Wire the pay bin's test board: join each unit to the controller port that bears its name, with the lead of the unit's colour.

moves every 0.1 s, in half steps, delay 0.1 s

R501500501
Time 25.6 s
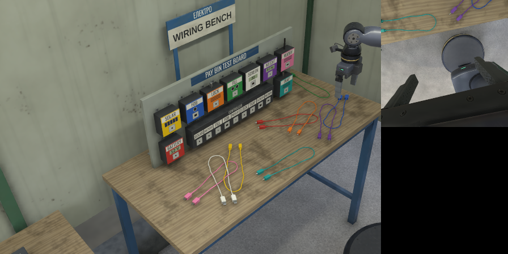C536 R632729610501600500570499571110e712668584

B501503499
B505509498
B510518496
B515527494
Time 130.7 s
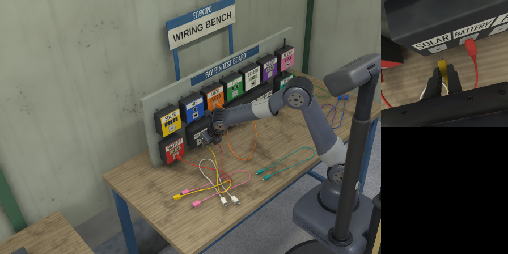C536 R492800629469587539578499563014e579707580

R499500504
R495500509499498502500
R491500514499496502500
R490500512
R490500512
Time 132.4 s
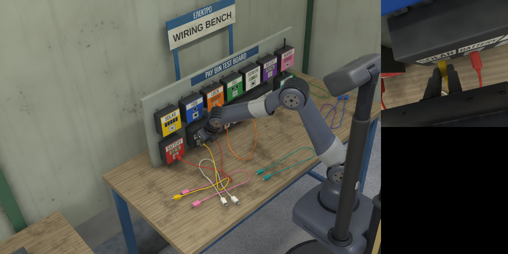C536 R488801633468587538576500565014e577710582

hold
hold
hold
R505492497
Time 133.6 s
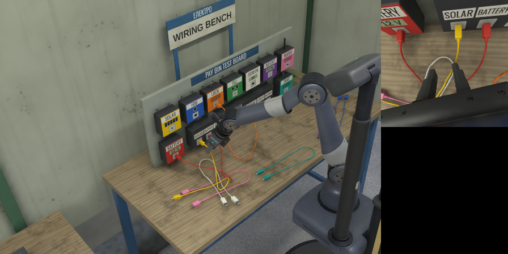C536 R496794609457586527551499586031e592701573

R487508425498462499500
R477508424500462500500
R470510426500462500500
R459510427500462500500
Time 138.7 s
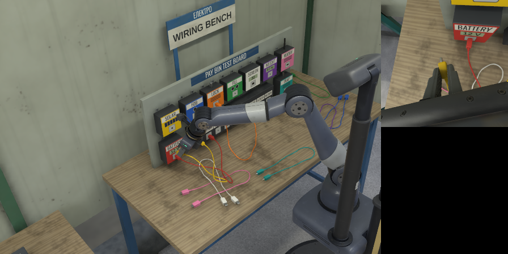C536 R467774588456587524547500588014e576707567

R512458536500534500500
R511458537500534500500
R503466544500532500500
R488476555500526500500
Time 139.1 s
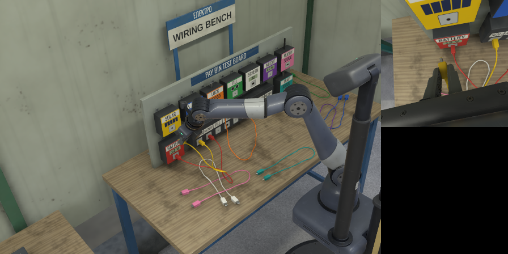C536 R470765596464587534568500573014e576708568

R478490552500518500500
R478500539
R487502523
R495500509
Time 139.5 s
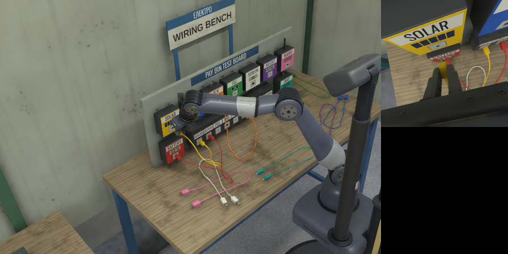C536 R466763607469587539578500563014e568714572

hold
hold
R496498505500498500500
R492500509
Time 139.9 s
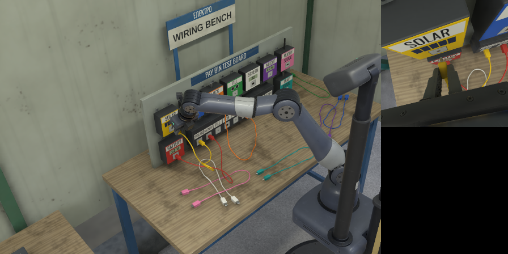C536 R465763607469587539577500563014e568714572

R491500511500498500500
R493500512
R490498515502500501500
R488498518
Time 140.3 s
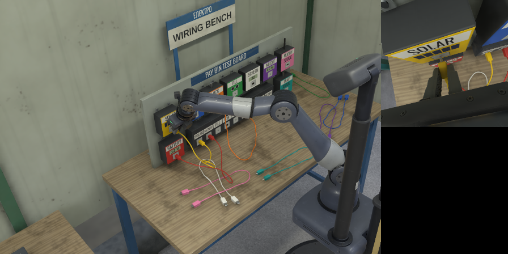C536 R463763609468587538577499564014e565716573

R483496520503500503500
R481496523505498507500
R483496520505498507500
R487496515
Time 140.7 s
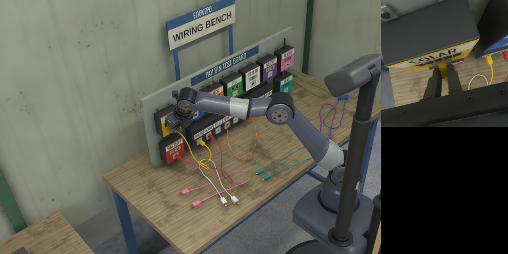C536 R461763611469587539577499564014e563719574

R494496508502500504500
R503496500500500503500
R504496498
hold
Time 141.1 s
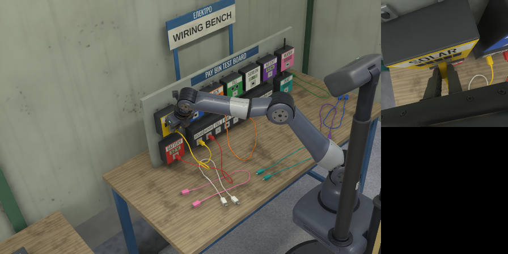C536 R461763611469587538577499564014e563718574

hold
R503496500500500500517
hold
hold
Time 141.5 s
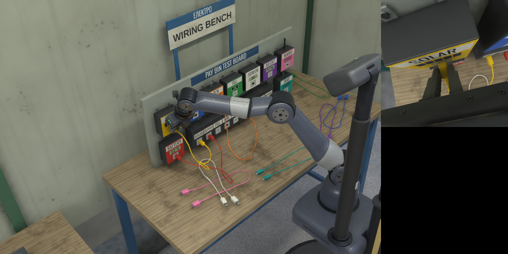C536 R461763611468587538576500564025e563718574

R503500500
R503496500
R508484494
R517470486500498500500
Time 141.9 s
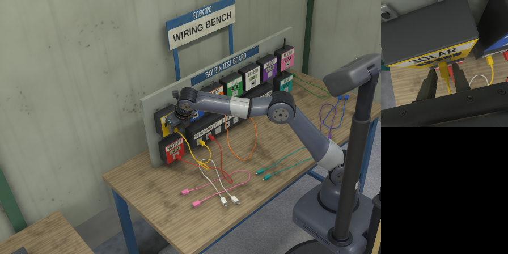C536 R461763611468587538576499564031e563718574

R541462479500488500500
R563462477500478500500
R576472483502470501500
R578490487500466500500
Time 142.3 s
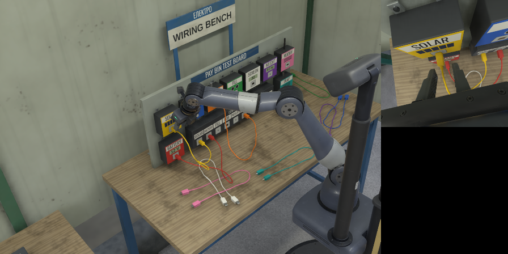C536 R469756607465587536571499571031e573710572

R579504490500464500500
R576510490500462500500
R579516490498462499500
R579522490498462499500
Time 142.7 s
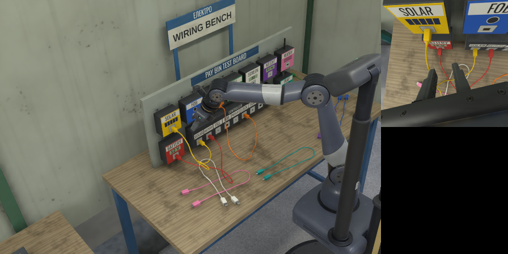C536 R487757604455586523545499589031e598698570

R579528490500462500500
R580532488500462500500
R579538490501464498500
R580546491501464498500
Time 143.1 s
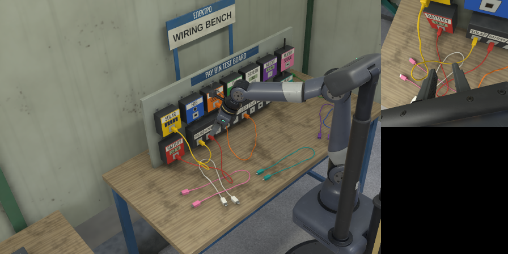C536 R504763601450586510518500598031e613695567

R580552491500462500500
R579556490500462500500
R580560488501462498500
R581566489501462498500
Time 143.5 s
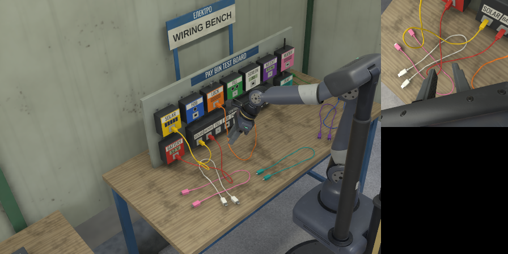C536 R522775598450586496490499600031e622694564

R580570491500462500500
R579574490500462500500
R576576490501464498500
R569574492501466498500
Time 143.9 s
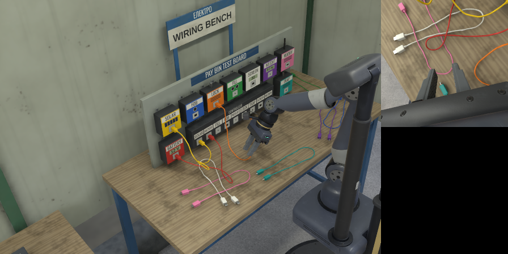C536 R539791595453586482463499593031e623694563

R552556494501474498500
R534536497501484498500
R517516498
hold
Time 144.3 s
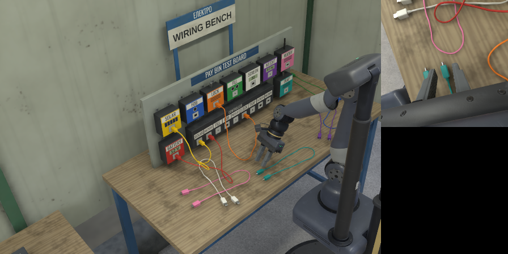C536 R548801593456586475449499586031e621694566

R502500501500498500500
hold
hold
hold
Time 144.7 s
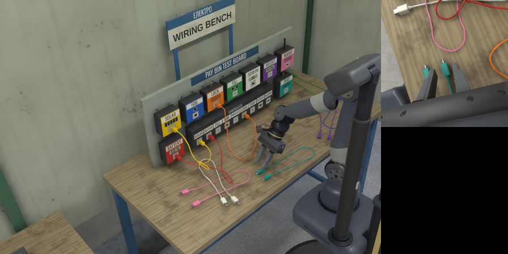C536 R549802593457586474448499585031e620694566

hold
R500500500
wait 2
R500512497
R498526496500498500500
R498538496500496500500
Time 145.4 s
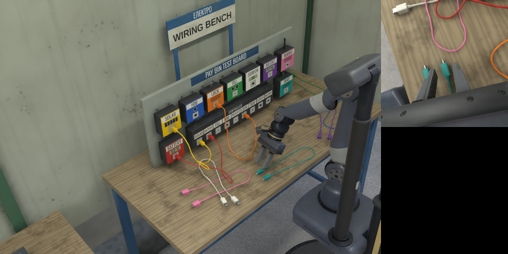C536 R549804593457587474447499585031e620694567

R498544496500496500500
R500536497
R501522498
R501510498
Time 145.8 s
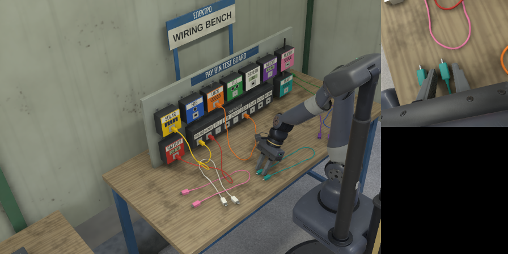C536 R548812592458586473446499584031e613695573

hold
hold
R502504501500500500469
hold
R499504504503500500500
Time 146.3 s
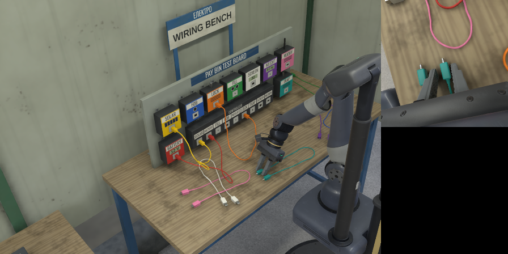C536 R549812591458586472446500584023e613695573

hold
R497504503
hold
R497494503
R497478503
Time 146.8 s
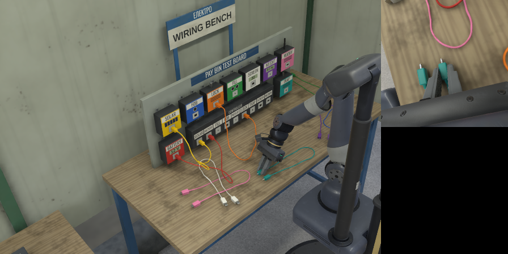C536 R549812592458587473445500584014e613695572

R502452510500504500500
R510424526500510500500
R519414547500516500500
R525418567500522500500
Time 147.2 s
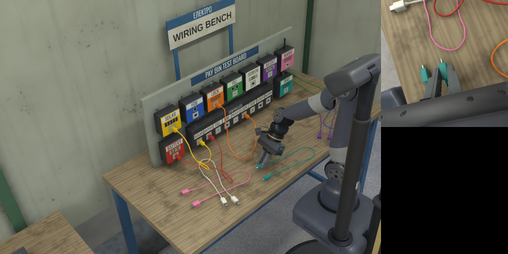C536 R549802595457587475449499586014e620694567

R526426578500528500500
R527430584500532500500
R527434587500534500500
R526438591500534500500
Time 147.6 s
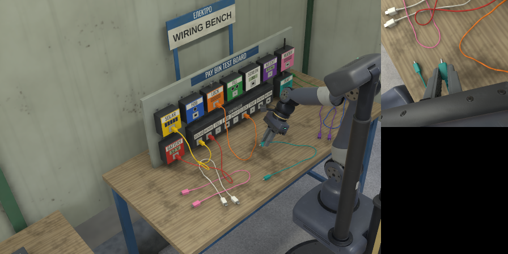C536 R555785611452587484467499594014e626694560

R525442593500536500500
R524452590500538500500
R521462587500538500500
R518470585500538500500
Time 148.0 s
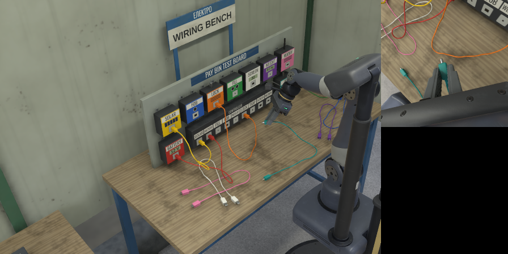C536 R561773631450587497494500600014e625694560

R515482582500538500500
R513492578500538500500
R510502573503538500500
R507512570503538500500
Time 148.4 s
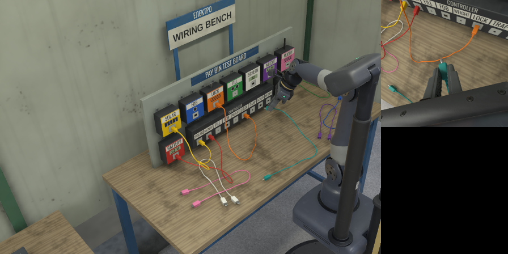C536 R565769651452587513526500597014e622694568

R505524566500538500500
R503536562500538500500
R499548558500538500500
R495558553500538500500
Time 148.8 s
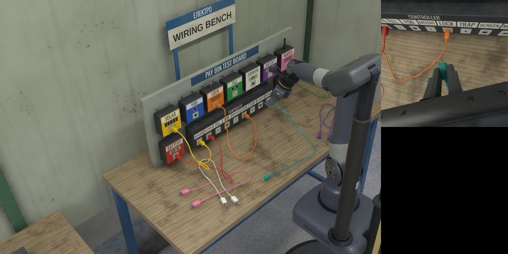C536 R566775665458587526553500585014e619695576

R492568550500536500500
R488576549502534501500
R481574549502528501500
R475560546500518500500
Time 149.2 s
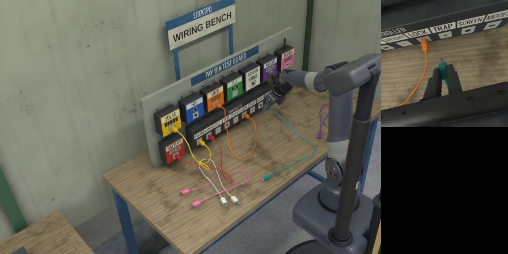C536 R564788675465587536571500570014e614698585

R473544540501510498500
R476532529
R485516519
R494506508
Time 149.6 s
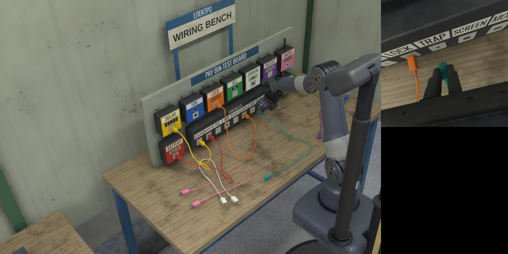C536 R559800685469587539578499563014e607703598

hold
hold
hold
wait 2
R501498498
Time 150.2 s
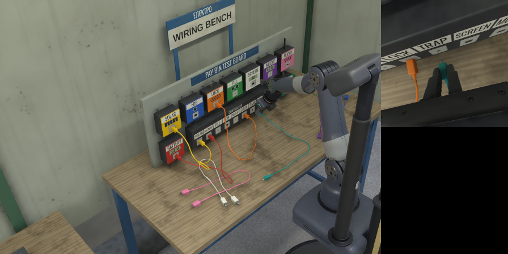C536 R558800685469587539578499563014e607703598

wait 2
R496500505500498500500
R490500512500496500500
R489500514
R490500512
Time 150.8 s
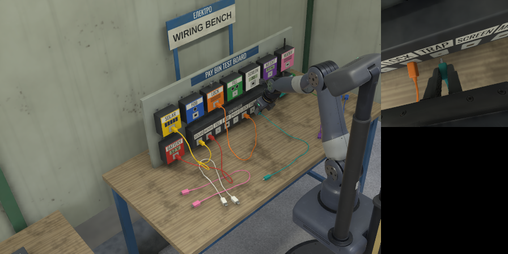C536 R556800687469587539576499564014e606704600

R489498514
R487498515500500503500
R485496519502500504500
R482496522505500504500
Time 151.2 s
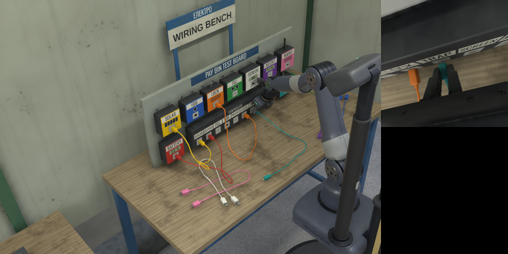C536 R554801690468587538576500565014e605706603

R483496520
R487496515
R495496506
R501496498502500501500
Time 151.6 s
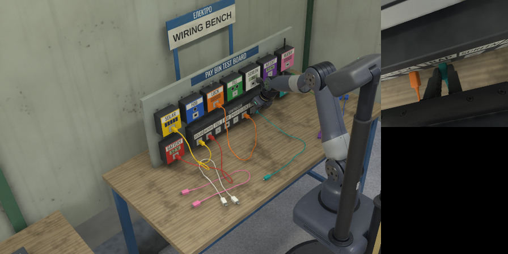C536 R554801690468587538577500564014e605706603

R503496497
R503496497
hold
hold
R503496497500500500517
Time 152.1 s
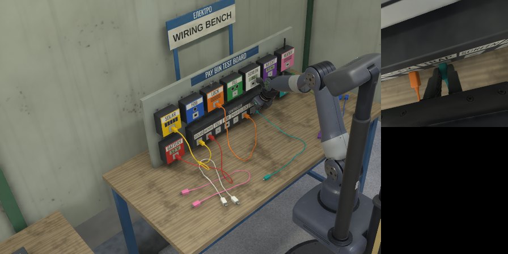C536 R554801690468587538577500564014e605705602

hold
hold
hold
hold
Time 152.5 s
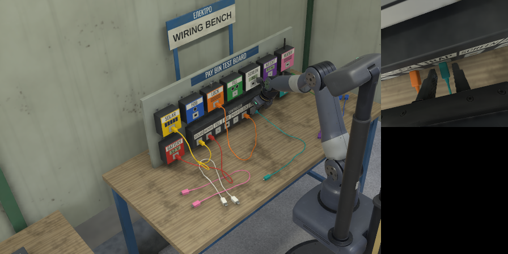C536 R554800690468587538577500564031e605705602

hold
R504492495
R510480490
R515456479500498500500
R517426467500494500500
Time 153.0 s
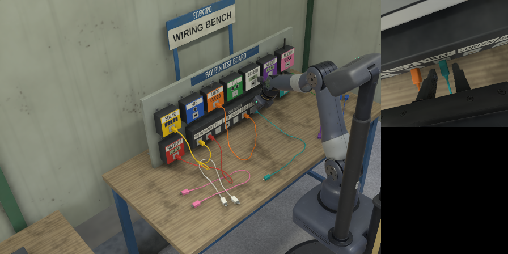C536 R555797688468587538577500564031e606704601

R512406460500490500500
R506402455500484500500
R500414443500478500500
R500430425500470500500
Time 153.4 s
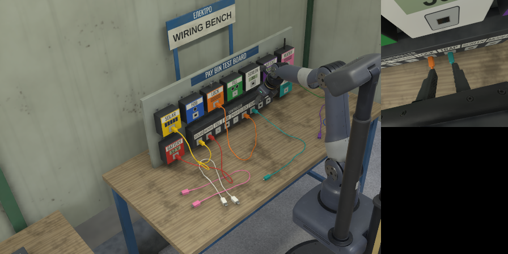C536 R557776677464587535568499573031e613697585

R500452412500464500500
R497476409500462500500
R498494408500462500500
R499508406500462500500
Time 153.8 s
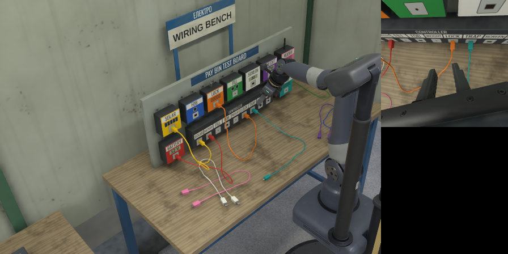C536 R556769658456587524545499589031e619695572

R498516408500462500500
R500524409497462500500
R501528408497462500500
R501532408500462500500
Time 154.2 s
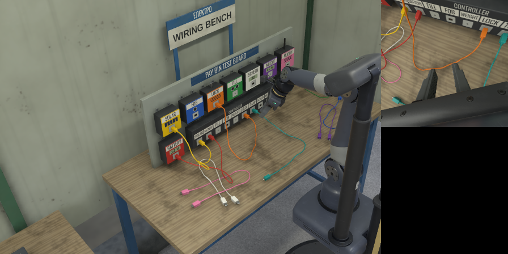C536 R555774637451587510518499598031e624694563

R501538408500464500500
R501542408498464499500
R501544408498462499500
R503546409500462500500
